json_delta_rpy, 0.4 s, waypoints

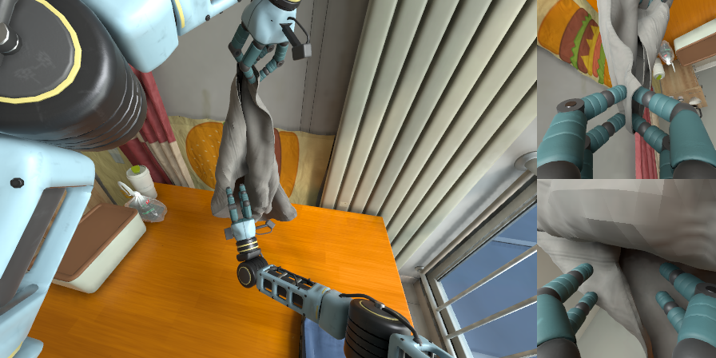R 547 168 332, 73 36 57, 52 25 -82, 70, tips 19 -43 131, 19 43 131, -19 43 131, -19 -43 131. L 581 108 656, 40 43 -81, -74 67 0, 0, tips 18 10 129, 19 -6 128, -19 -8 129, -19 8 129. Base. Head 8 40. Camera 139 12 748, 76 11 -64, 14 -99 0

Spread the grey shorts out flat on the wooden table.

{"right": {"position": {"x": 22.0, "y": 4.4, "z": 19.6}, "rotation": {"roll": 0.0, "pitch": 0.2, "yaw": 0.0}, "thumb": {"thumb_x": 0.0, "thumb_y": -0.2, "thumb_z": 0.0}, "index": {"index_x": 0.0, "index_y": 0.4, "index_z": 0.0}, "middle": {"middle_x": 0.0, "middle_y": 0.4, "middle_z": 0.0}, "ring": {"ring_x": 0.0, "ring_y": -0.4, "ring_z": 0.0}}, "left": {"position": {"x": -0.4, "y": 0.1, "z": 0.7}, "rotation": {"roll": 0.1, "pitch": -0.1, "yaw": 0.0}, "thumb": {"thumb_x": 0.7, "thumb_y": -18.1, "thumb_z": -9.3}, "index": {"index_x": 0.0, "index_y": 24.4, "index_z": -15.1}, "middle": {"middle_x": 0.0, "middle_y": 26.0, "middle_z": -16.1}, "ring": {"ring_x": 0.0, "ring_y": -27.6, "ring_z": -17.6}}, "base": {"forward": -0.2, "left": 0.0, "turn_left": 0.0}}
